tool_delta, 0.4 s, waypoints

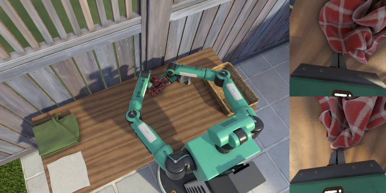R 213 1512 858, -1 100 -1, -61 0 79, 2. L 11 1512 794, 0 100 0, 80 -1 -60, 2. Base. Camera 2326, 1 90 43, 100 -1 0

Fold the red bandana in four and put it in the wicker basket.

R500502504500499501501 L499502504500500501501 B500500500
